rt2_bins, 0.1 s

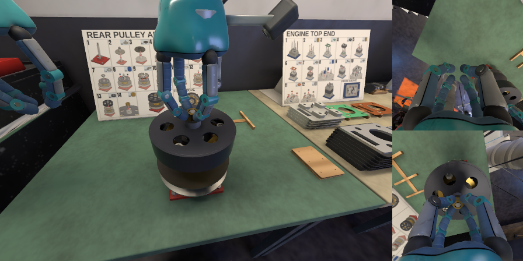R 340 -37 170, 0 1 -100, -39 92 1, 15, tips 0 -14 123, 15 0 123, 0 15 123, -13 0 123. L 371 181 188, -1 -1 -100, 99 -13 0, 18, tips 0 15 123, 15 0 123, 0 -16 124, -15 0 123. Base. Head -9 38. Camera 162 -14 269, 78 -13 -62, -16 -99 0

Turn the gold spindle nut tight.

0 128 128 128 128 128 156 223 128 125 129 131 128 129 128 131 129 125 128 129 128 128 128 128 128 128 219 128 128 128 128 128 128 128 128 128 128 128 128 128 128 128 128 128
